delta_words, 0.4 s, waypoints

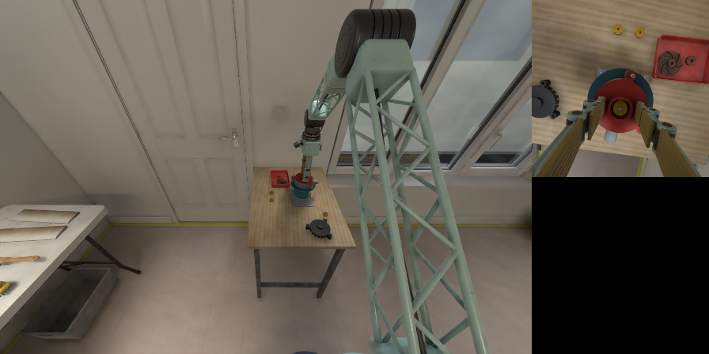R 232 639 848, 0 100 0, 0 0 100, 60. Base. Camera 830, 0 61 79, 100 0 0

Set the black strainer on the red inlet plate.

R right 5 up 60 near 19 tipaway 0 close 10 B500500500
